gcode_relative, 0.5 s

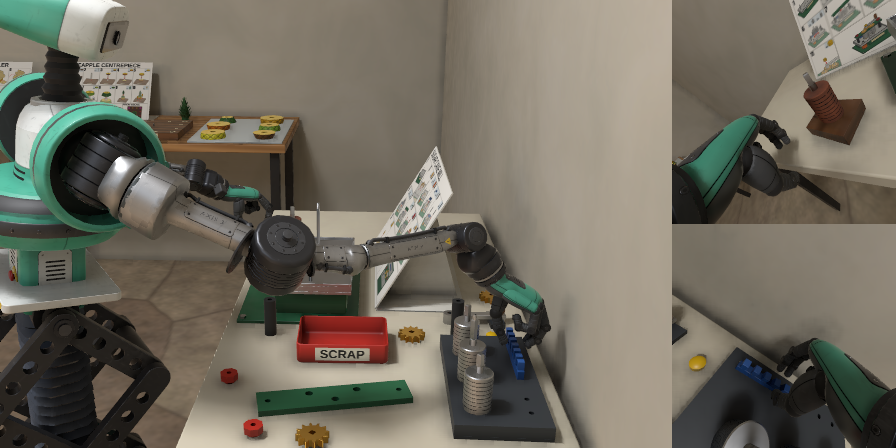R 665 -484 70, 1 1 -100, 82 -57 0, 27, tips 15 27 124, 23 69 125, 6 68 125, -10 40 66, -22 39 59. L 562 358 51, 29 -1 -96, -96 0 -29, 43, tips 15 -17 125, 24 -76 125, 7 -76 125, -10 -40 66, -21 -39 60. Base. Camera -229 -1325 692, 50 81 -33, 85 -52 0

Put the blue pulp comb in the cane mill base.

T1 G91 G1 X-0.4 Y0.4 Z-22.6 A0.0 B0.0 C0.0 S22.3
T1 M100 (thumb) 0.2 0.6 0.8
T1 M100 (index) 0.0 -0.9 0.5
T1 M100 (middle) 0.0 -0.5 0.1
T1 M100 (ring) 0.1 -0.8 -0.3
T1 M100 (little) -0.2 -0.6 -0.4
T2 G91 G1 X0.0 Y0.0 Z0.0 A0.0 B0.0 C0.0 S43.6
